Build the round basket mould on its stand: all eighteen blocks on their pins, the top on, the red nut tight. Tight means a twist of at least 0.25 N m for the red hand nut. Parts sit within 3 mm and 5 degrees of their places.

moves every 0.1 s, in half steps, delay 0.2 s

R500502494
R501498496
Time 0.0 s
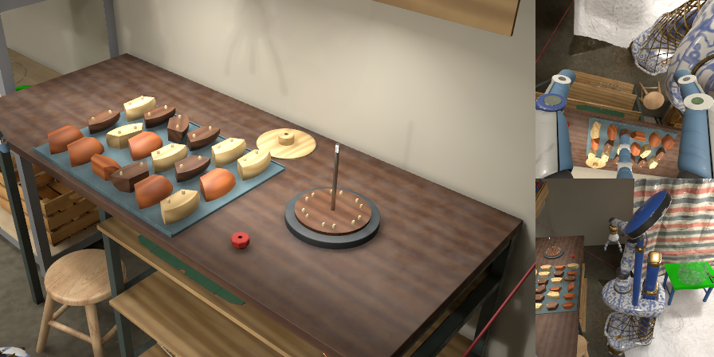C533 R368657500501600500447501585142t500418647i571541647m429541647e294580526

R501484496e489484498
R501466496e489466498
R501454496e489456498
R501452496e487458497
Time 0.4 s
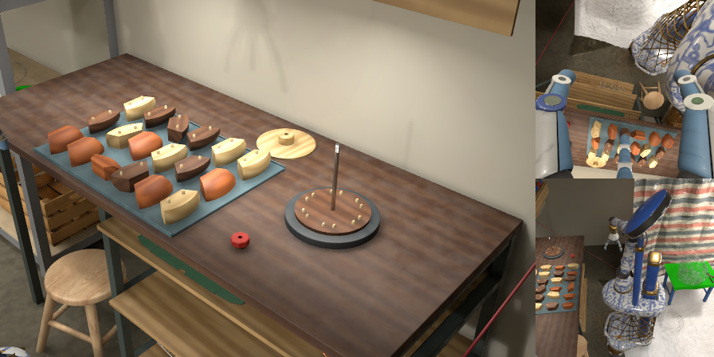C533 R368654500501600500447501585142t500418647i571541647m429541647e294579526

R501456496e489458498
R501470496e491458498
R501488496e491474498
hold
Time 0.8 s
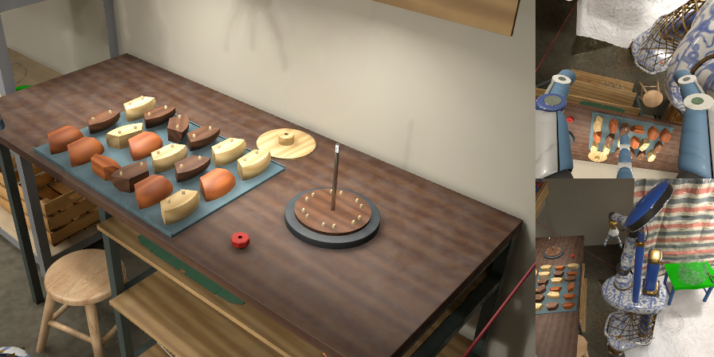C533 R368644500501600500447501585142t500418647i571541647m429541647e294570526

hold
hold
hold
R502508510t500503500i498499500m502499500
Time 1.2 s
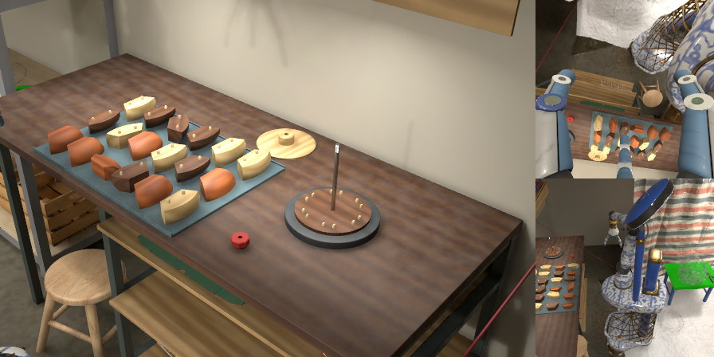C533 R368643500501600500447501585142t500418647i571541647m429541647e294566526

R503514527500502500500t500508500i493496500m507496500
R506524553500508500500t500512500i490494500m510494500
R511534579501514498500t500510500i491495500m509495500
R512542604503528500500t500508500i491495500m509495500
R512546617503544500500t500506500i491495500m509495500
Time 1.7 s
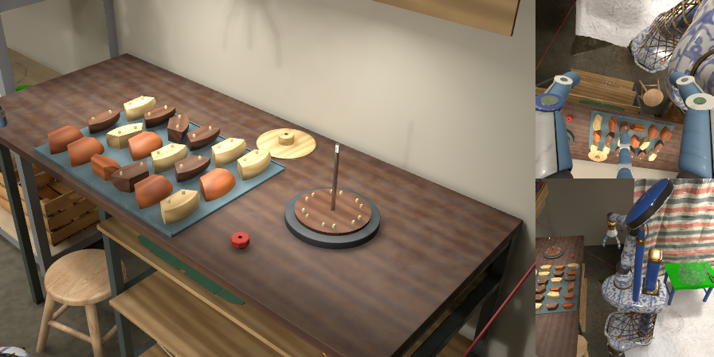C533 R369645506501600499450501586131t500426647i564537647m436537647e293567526

R514550624503560500500t500505500i491495500m509495500
R515552625501572498500t500506500i491495500m509495500
R514550624501578498500t500507500i491495500m509495500
R512550625503582500500t500507500i491494500m509495500
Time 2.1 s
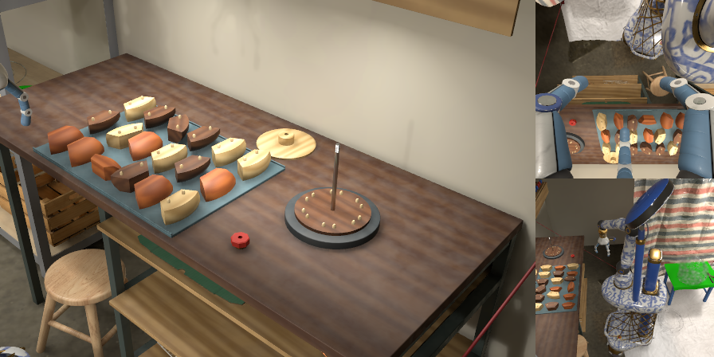C533 R372654530501600499476501597108t500436647i553531647m447531647e295566529

R512550625504582498500t500508500i497498500m503498500
R515550625504582498500t500508500i496498500m504498500
R514550627504582498500t500508500
R514550627504582498500t500504499i488493498m512493498
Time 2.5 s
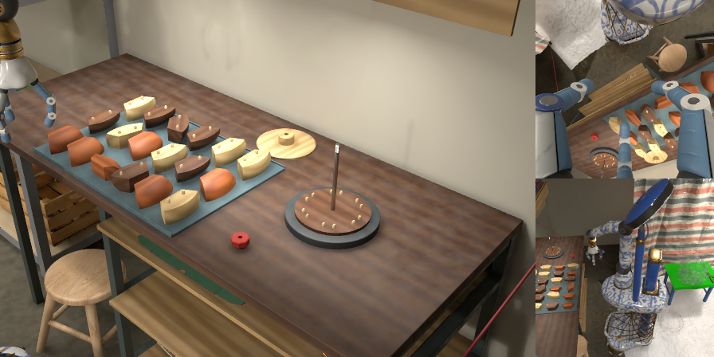C533 R375664556501600499533501595088t500444647i544525647m456525647e305565536

R514548624504580498500t500500499i499499500m501499500
R514550624503580500500t500501500
R514550627503582500500
R514550627501582498500m498501500
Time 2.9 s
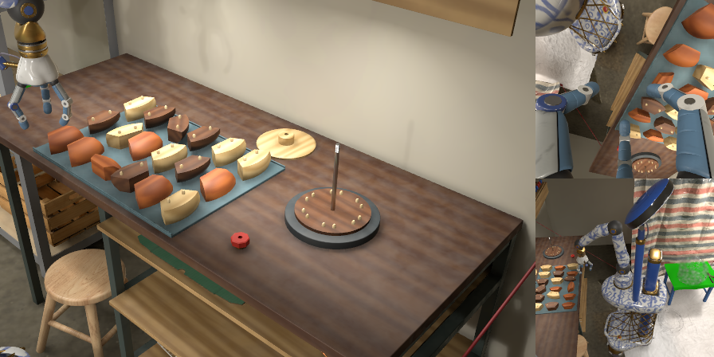C533 R378674582501600499579500561073t500451646i537521646m463521646e319566547

R514550624503580497500
R515550625503580497500
R515550625503580497500
R514550627501580498500
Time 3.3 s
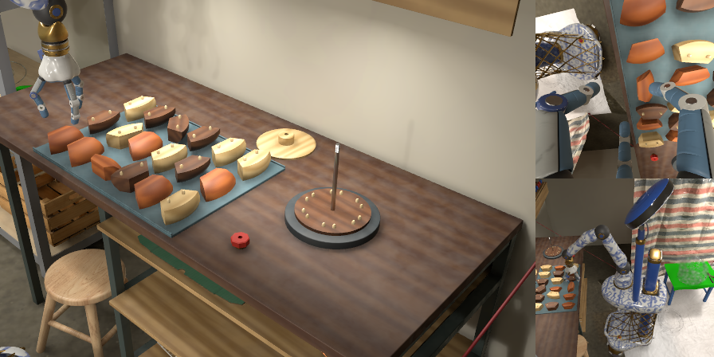C533 R381684609500600499600500507079t500452647i541523647m459524647e332573564

R514550627501570498500
R514550624503558497500
R514548611503542497500
R510546597504528498500
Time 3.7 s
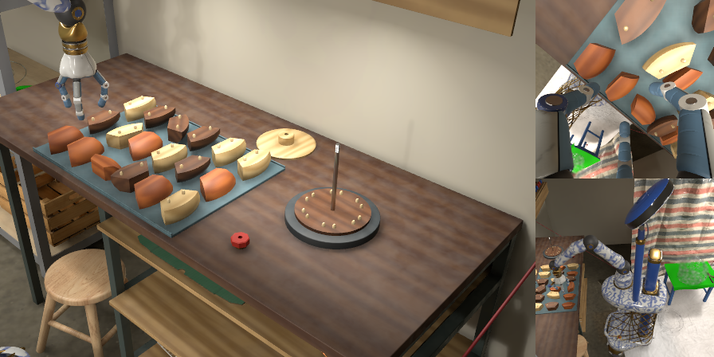C533 R384694635499600498589500454079t500452647i541524647m459524647e338587584

R509540575504514498500
R508532552
R505522531501500498500
R502514515
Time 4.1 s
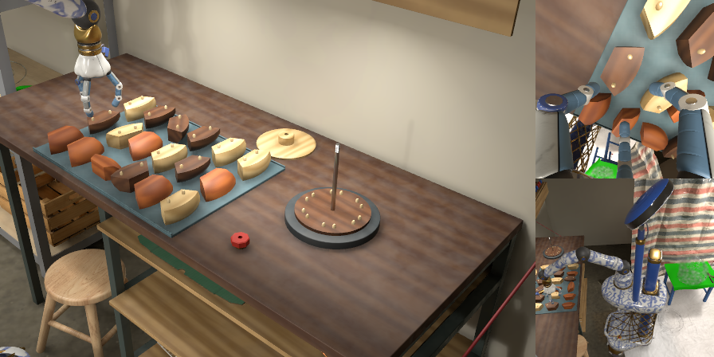C533 R387703656500600499576500436079t500452647i541524647m459524647e341602598

R500508503
R500502500
R500502497
hold
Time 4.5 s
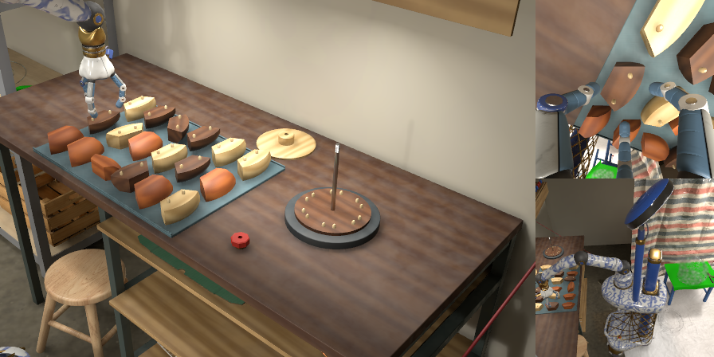C533 R388706661500600499576499435079t500452647i541524647m459524647e342608602

hold
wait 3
R498500493
hold
R498500493
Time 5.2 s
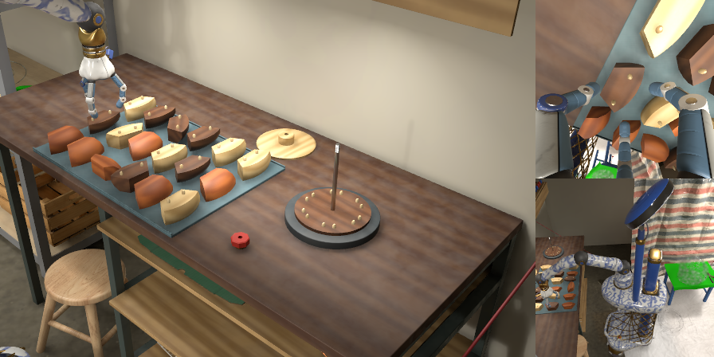C533 R388706661500600499576499436079t500452647i541524647m459524647e342608602

hold
hold
R501510496
R503524497503500500500
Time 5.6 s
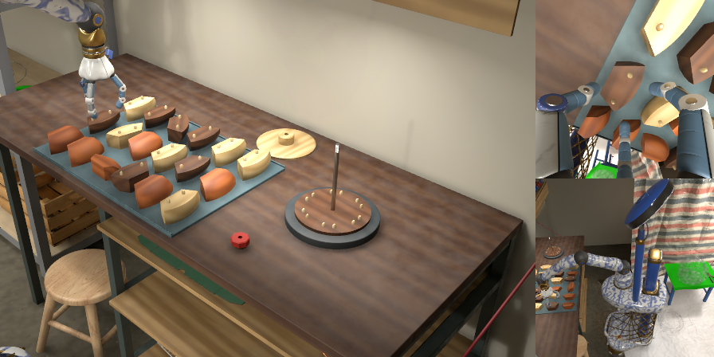C533 R388706661500600499576499436079t500452647i541524647m459524647e342607602

R503536497
R501540498501500498500
R500536497
R498526496
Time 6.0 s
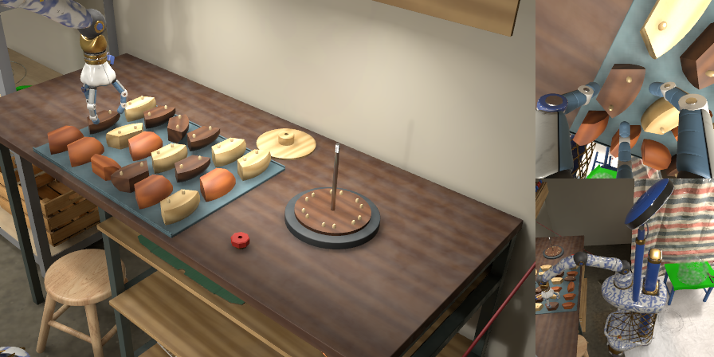C533 R388710661500600500577500436079t500452647i541524647m459524647e343609602

R500514494
hold
hold
hold
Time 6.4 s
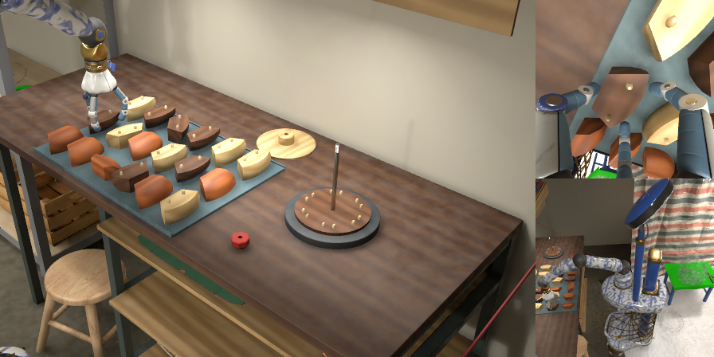C533 R389716661501600500577499436079t500452647i541524647m459524647e344612604

R498500496t500506500i496498500m504498500
Rt500510500
Rt500501500i496498500m504497500
Rt500497500i495497500m504497500
Ri500499500m505497500
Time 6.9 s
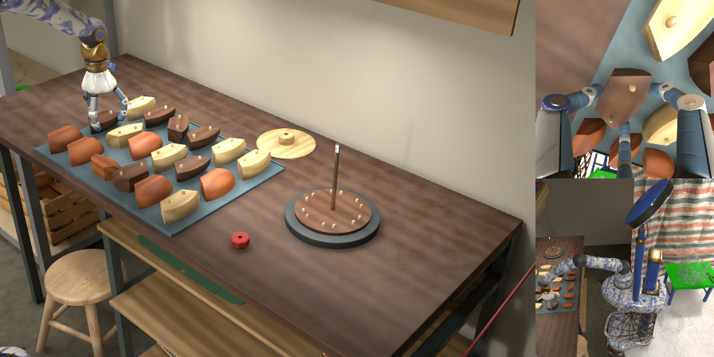C533 R388716661501600500577500436071t500458647i538522647m462522647e344612604

Rt500502500i499499500m501500500
Rt500509499i492495498m507496498
Rt500515497i484491495m515492495
Rt500518495i480488493m519488493
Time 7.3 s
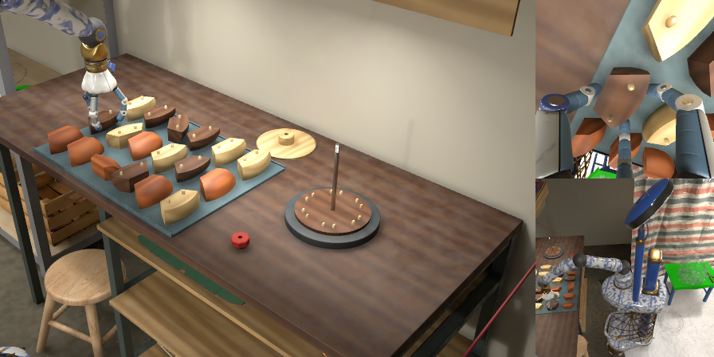C533 R388716661501600500577500436068t500456647i536521647m465520647e344612604

Ri485489495
Ri490489496m513487495
R498498496t500517496m511486496
R498490496i492489497
R498478496
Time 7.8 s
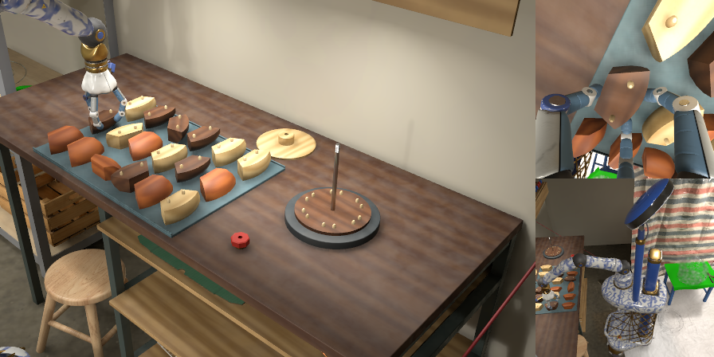C533 R388716661501600500577499436059t500457646i528519645m471520645e344612604

R500456497i492488497m511485495
R500432494
R506426484m510484495
R516440466500496500500
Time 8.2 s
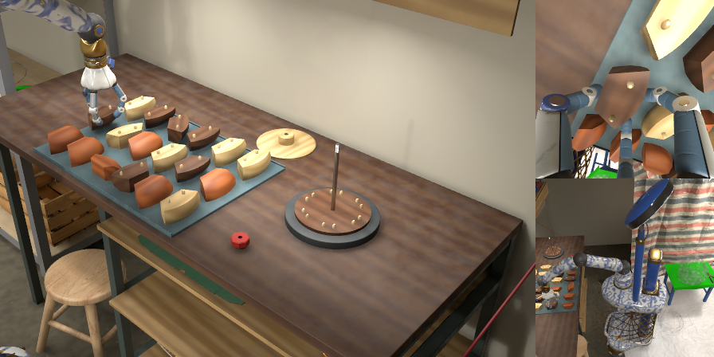C533 R388711661501600500577500436059t500457646i528519645m471520646e343610603

R535464443500480500500i493488497m510485495
R551484417500458500500
R566496395502440501500
R575498385502426501500i495488497m509485495
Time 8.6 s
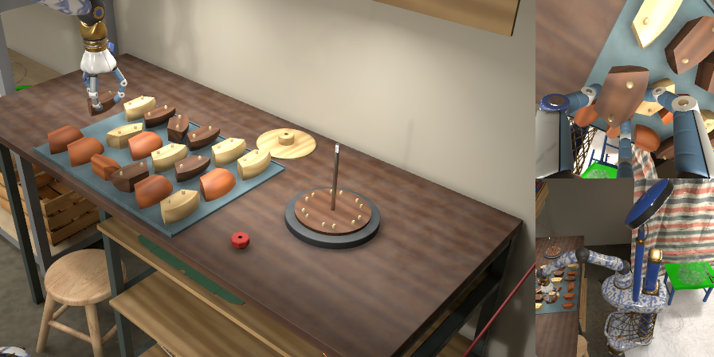C533 R392699655501600501580499440059t500456646i528518645m470519646e343602597

R579500380500418500500
R579500380500416500500
R576500386500420500500
R571500392500428500500i496489497m508484496
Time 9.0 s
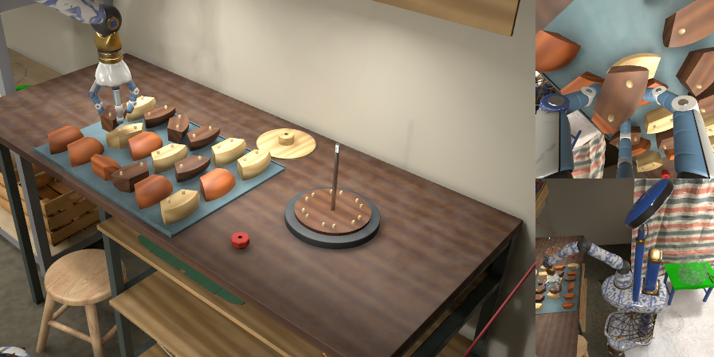C533 R405699636501600501598500478059t500456646i528518645m470519645e353596583

R561502410500446500500
R546504429500466500500
R532504451500484500500
R518504471500494500500i497489498m507485496
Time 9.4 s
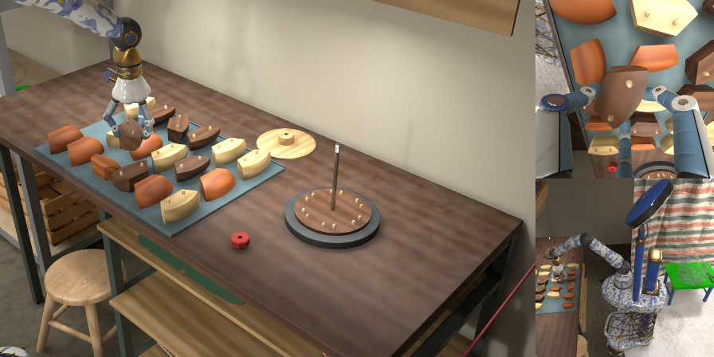C533 R420699613500600501595499531059t500456647i528517645m470518645e362596570

R509502484
hold
R501500496i498488498
hold
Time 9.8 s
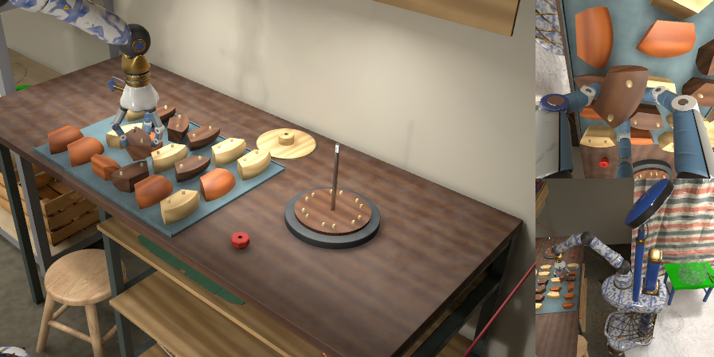C533 R426699604500600501591500542059t500455647i529517645m470518646e365597566

hold
hold
B501498501
B505493503
B510486506
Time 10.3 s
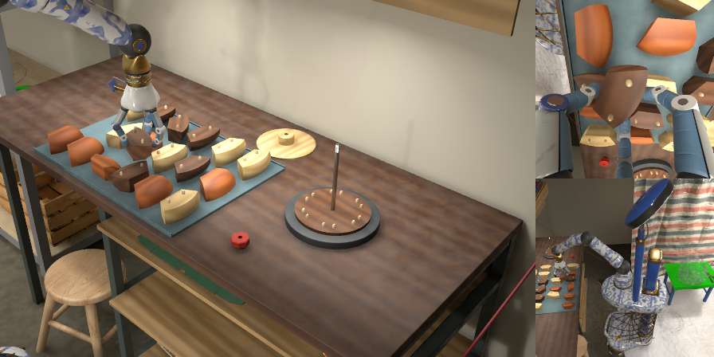C533 R427699604500600501591500542059t500455647i529517646m470518646e365597566

R501502496500500500500 B515478509
B520471512
B525464515
B530458517
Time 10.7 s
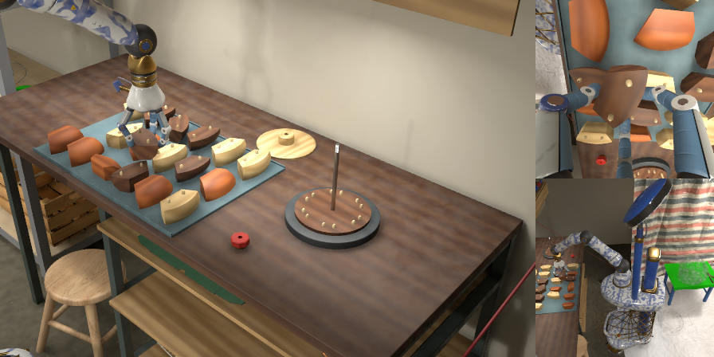C533 R431699604500600501590499543059t500455647i529517646m470518646e370597565

B534453519
B537449521
B539445523
B541442524
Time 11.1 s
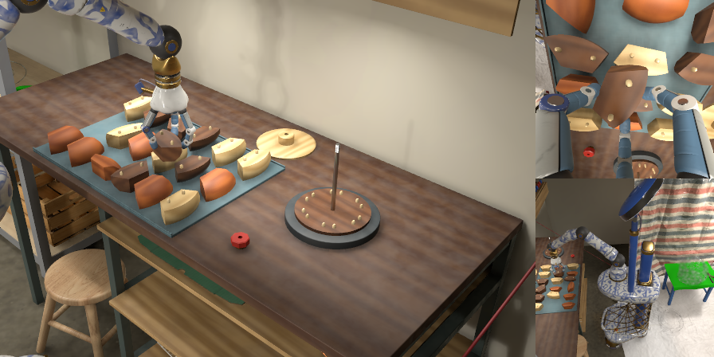C533 R444699603500600501588499547059t500455647i529517646m470518646e388597561

B541442524
B542441526
B543441525
B542442524
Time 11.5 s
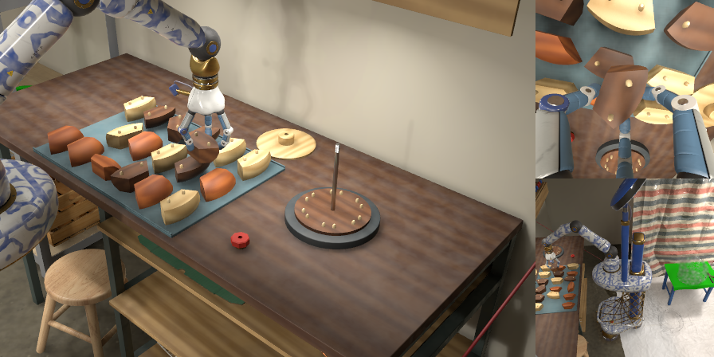C533 R468699602500600501585499553059t500455647i529517646m470518646e410595557

B540445523
B537448522
B534452520
B530457517
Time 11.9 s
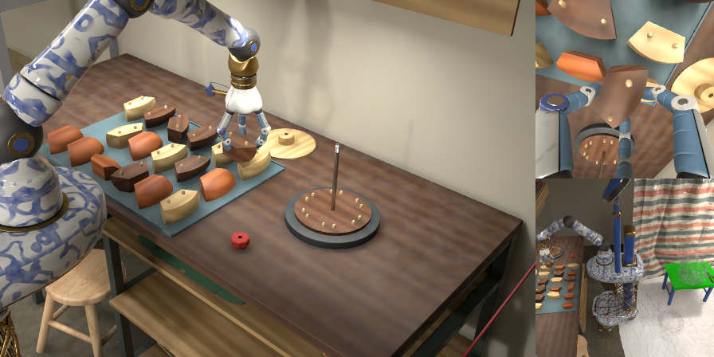C533 R490700604500600501581499559059t500455647i529517646m470518646e436595554

B526463515
B521471512
B515478510
B510484507
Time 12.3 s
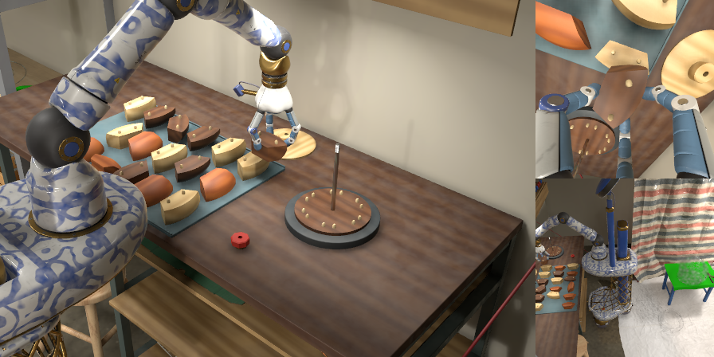C533 R506700605500600501578500563059t500455647i529517646m470518646e455595554

B505492503
Ri499489498m508486496
hold
hold
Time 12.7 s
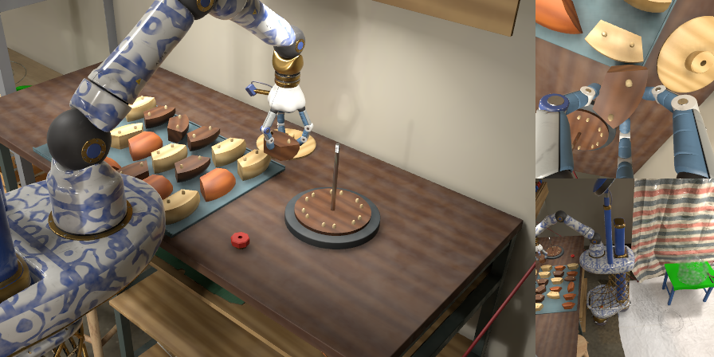C533 R513700606500600501576500565059t500455647i529517646m470518646e462595553

hold
hold
hold
R507492492
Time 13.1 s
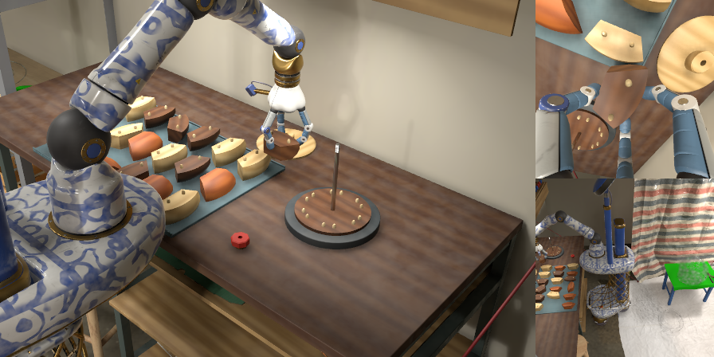C533 R513700606500600501576499565059t500455647i530516646m471518646e462595553

R519486485500496500500
R542478470500482500500
R565474456500468500500
R584482441499454502500
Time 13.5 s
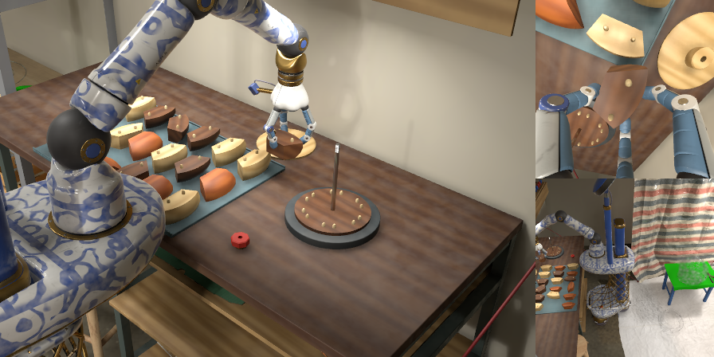C533 R516698605500600501574500567059t500455647i530516646m471518646e463595553

R595492432499446502500
R590500430499446502500
R577502437498454499500
R555506450498468499500
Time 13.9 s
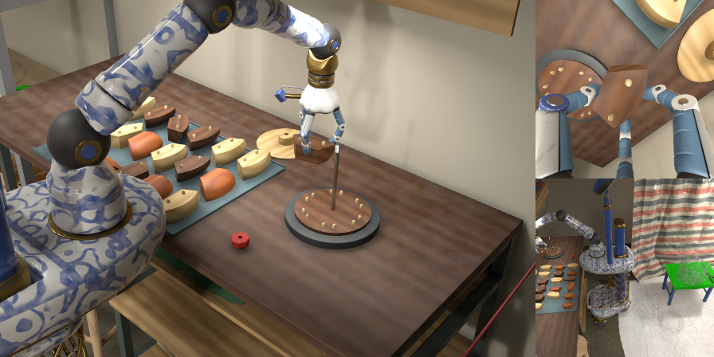C533 R534694593499600499548501588059t500455647i530516646m471518646e471599546

R537510464500484500500
R521510476500494500500
R510508485500498497500
hold
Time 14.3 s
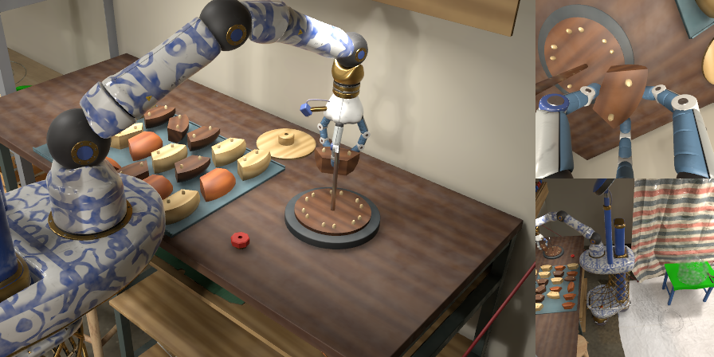C533 R545696583498600498530502595059t500455647i530516646m471518646e479605541

R498502496
hold
hold
hold
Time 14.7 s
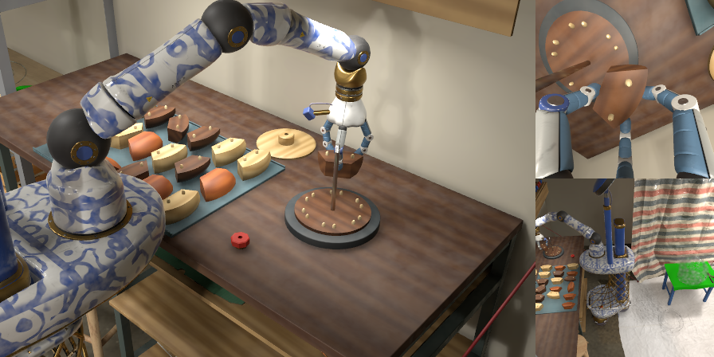C533 R546697582500600498529502596059t500455647i530516646m471518646e480606540

hold
hold
R494500500
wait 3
R497508497502500501500
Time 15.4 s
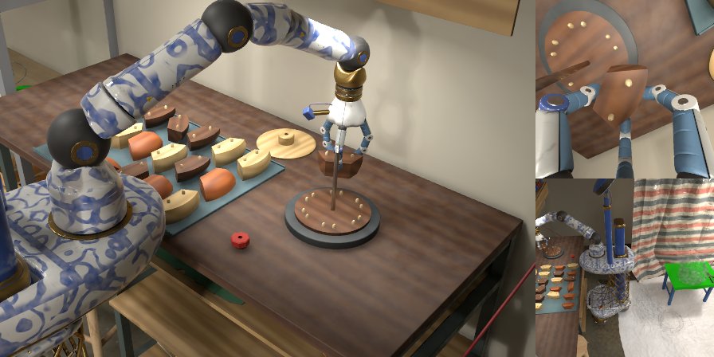C533 R546697582500600498530502596059t500455647i530516646m471518646e480606541

R497520497503500503500
R497538497
R495550496
R495546496
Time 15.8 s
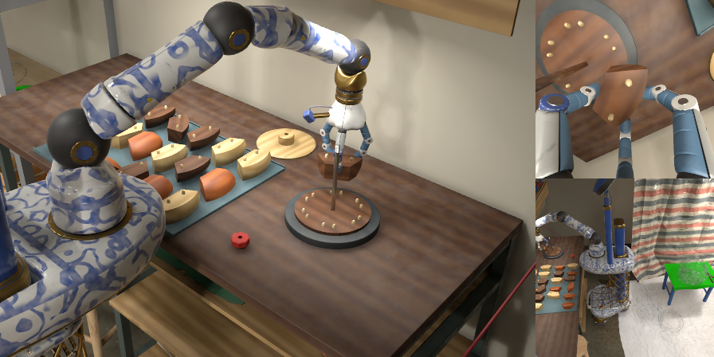C533 R546700583498600499530501596059t500455647i530516646m471518646e480607541

R497532497
R497522497
R497518497
R497512497
